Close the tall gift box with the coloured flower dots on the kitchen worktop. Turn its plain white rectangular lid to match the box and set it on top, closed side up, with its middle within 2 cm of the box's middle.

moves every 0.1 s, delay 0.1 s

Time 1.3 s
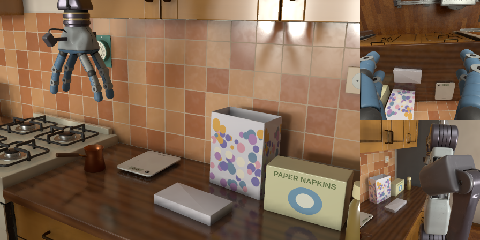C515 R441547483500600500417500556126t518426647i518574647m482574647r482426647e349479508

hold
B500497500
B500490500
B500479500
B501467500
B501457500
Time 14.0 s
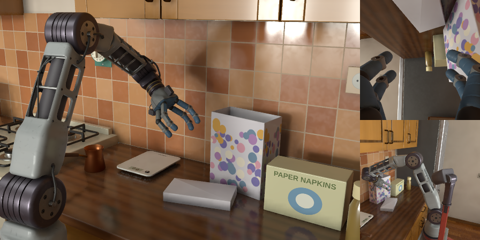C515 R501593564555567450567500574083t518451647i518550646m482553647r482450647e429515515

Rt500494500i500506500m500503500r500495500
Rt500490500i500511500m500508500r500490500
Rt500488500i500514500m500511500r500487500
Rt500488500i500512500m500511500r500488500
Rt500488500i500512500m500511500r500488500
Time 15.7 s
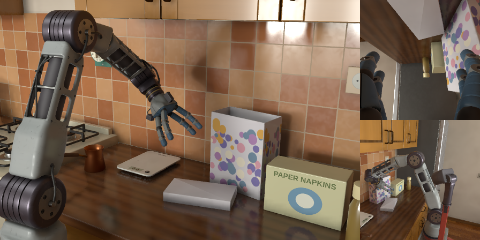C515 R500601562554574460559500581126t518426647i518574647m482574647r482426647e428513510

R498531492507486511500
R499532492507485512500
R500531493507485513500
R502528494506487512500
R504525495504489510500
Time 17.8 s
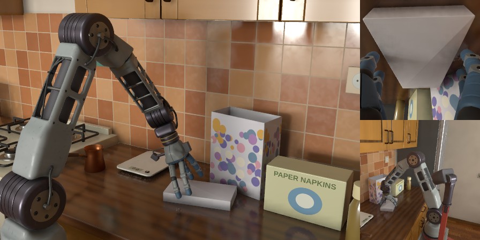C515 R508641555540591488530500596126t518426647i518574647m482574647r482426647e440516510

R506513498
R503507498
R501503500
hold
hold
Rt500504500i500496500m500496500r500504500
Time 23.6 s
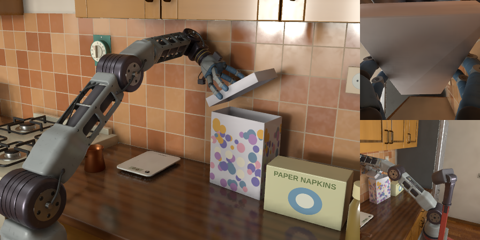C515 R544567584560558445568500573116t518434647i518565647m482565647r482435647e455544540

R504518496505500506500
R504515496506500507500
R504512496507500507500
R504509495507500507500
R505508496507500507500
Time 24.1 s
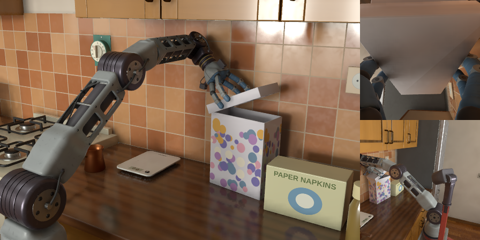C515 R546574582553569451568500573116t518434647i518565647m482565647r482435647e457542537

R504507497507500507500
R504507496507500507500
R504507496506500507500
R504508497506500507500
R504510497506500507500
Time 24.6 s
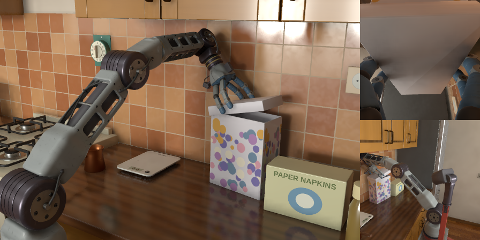C515 R548578581544580459568500573116t518434647i518565647m482565647r482435647e461541533

R503510497507500507500
R502511497507500507500
R502511497507500507500
R502510498506500506500
R502508498505500505500
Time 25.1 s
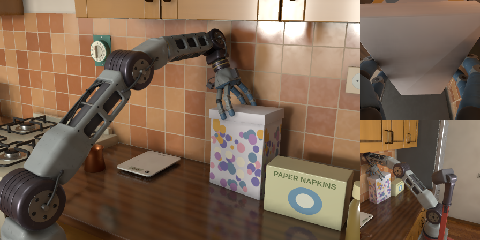C515 R549584580534589469568499573115t518434647i518565647m482565647r482435647e464540530

hold
R500501500
R500500501500500501500
hold
R500500500
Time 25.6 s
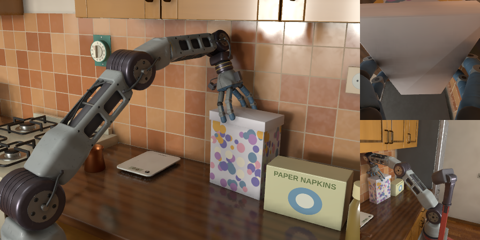C515 R549586580531591472568500573116t518434647i518566647m482565647r482435647e465541529

hold
Rt500504501i500493502m500493502r500507502
Rt500501500i500499500m500499500r500501500
R500499500t500499500i500501500m500501500r500499500
R500498500
R500498500t500499500r500499500
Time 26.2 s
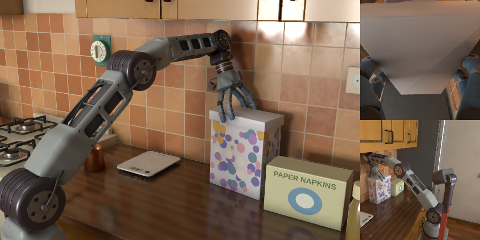C515 R549586580531591472568500573119t518432647i518568646m482567647r482434647e465541529

Ri500500501m500500501
R499499500499500498500t500495501i500504501m500504501r500496501
R498499501498500495500t500494500i500506500m500506500r500495500
R497497502497500490500r500496500
R496495503496500486500t500499499r500498499
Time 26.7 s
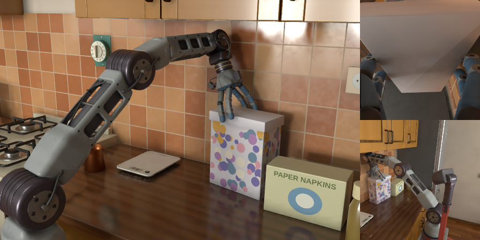C515 R549585580535589470568498573126t518426647i518574647m482573647r482428647e462539529

R495492503495501483500
R495491504494502482500t500501500i500499500
R493490503494502482500r500499500
R490489501494502482500
R482489492495502485500
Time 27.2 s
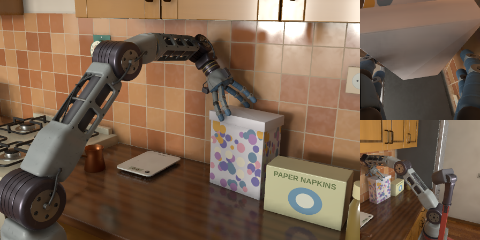C515 R547580581558572462567485572126t518426646i518573647m482574647r482426647e452532529

R471490479497502491500
R463490468499501496500
R460493463
R460496463
R460497462
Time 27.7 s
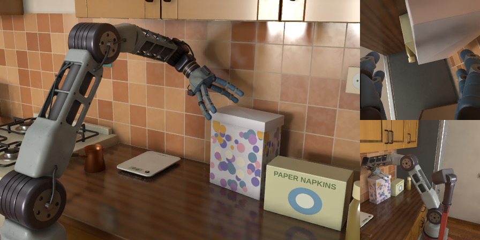C515 R533576570565563458566479572126t518426647i518573647m482574647r482426647e440520518

R461498462
R462498463
R467500468
R474500475
R483501484
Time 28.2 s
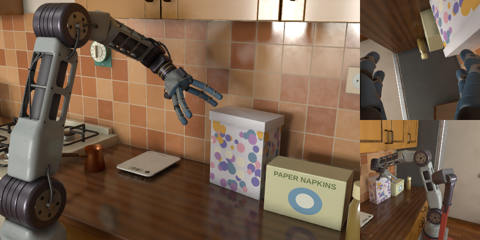C515 R513575551565563458566479572126t518426647i518573647m482574647r482426647e424508497

R492500493
hold
hold
hold
hold
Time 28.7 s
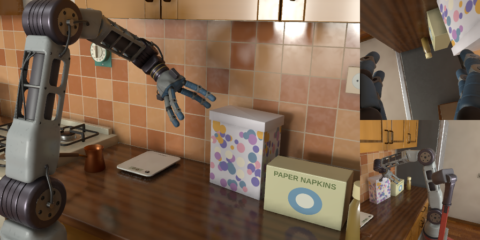C515 R510575548565563458567480572126t518426647i518573647m482574647r482426647e423507495

hold
hold
hold
hold
hold
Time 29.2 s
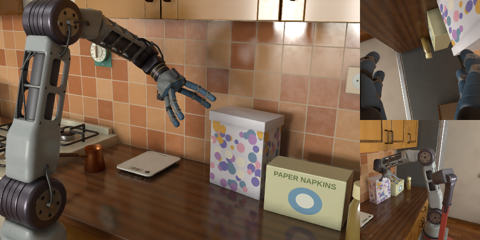C515 R510575548565564458567480572126t518426647i518573647m482574647r482426647e423507496

hold
hold
hold
hold
hold
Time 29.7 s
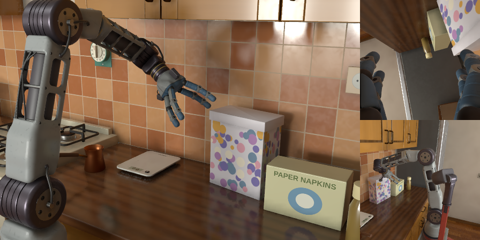C515 R510575548565564458567480572126t518426647i518573647m482574647r482426647e423507496

done
